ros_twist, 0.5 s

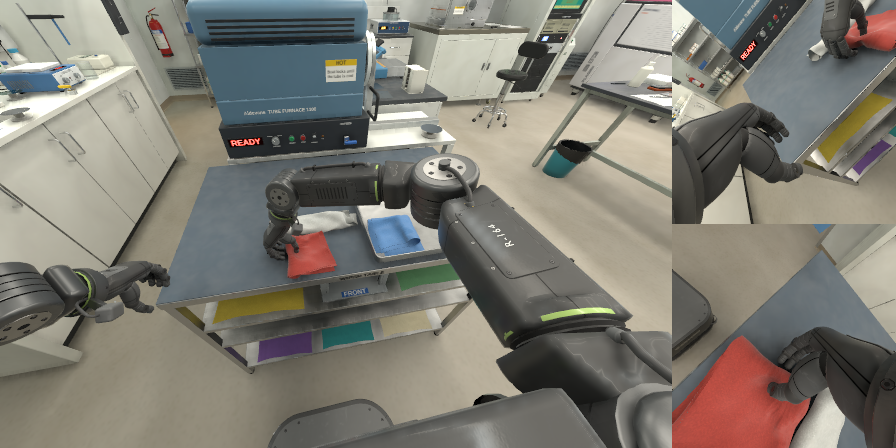R 509 41 20, 0 -37 -93, -1 93 -37, 29, tips 13 19 104, 18 60 105, 3 61 105, -11 58 102, -23 60 92. L 400 294 91, 0 0 -100, -99 17 0, 40, tips 12 -13 104, 17 -65 105, 3 -65 105, -11 -66 102, -23 -68 92. Base. Camera 132 -14 506, 68 -13 -72, -19 -98 0

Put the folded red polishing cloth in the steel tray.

right_twist: {linear: {x: -0.001, y: -0.008, z: -0.002}, angular: {x: -0.09, y: 0.00, z: 0.00}}
right_gripper: {position: 0.016}
right_thumb: {thumb_x: -0.001, thumb_y: 0.003, thumb_z: 0.002}
right_index: {index_x: 0.000, index_y: -0.007, index_z: 0.002}
right_middle: {middle_x: 0.000, middle_y: -0.012, middle_z: 0.002}
right_ring: {ring_x: 0.000, ring_y: -0.006, ring_z: 0.000}
right_little: {little_x: 0.000, little_y: -0.004, little_z: 0.000}
left_twist: {linear: {x: 0.000, y: 0.000, z: 0.000}, angular: {x: 0.00, y: 0.00, z: 0.00}}
left_gripper: {position: 0.040}
left_thumb: {thumb_x: 0.000, thumb_y: 0.000, thumb_z: 0.000}
left_index: {index_x: 0.000, index_y: 0.000, index_z: 0.000}
left_middle: {middle_x: 0.000, middle_y: 0.000, middle_z: 0.000}
left_ring: {ring_x: 0.000, ring_y: 0.000, ring_z: 0.000}
left_little: {little_x: 0.000, little_y: 0.000, little_z: 0.000}
cmd_vel: {linear: {x: 0.000, y: 0.000}, angular: {z: 0.000}}
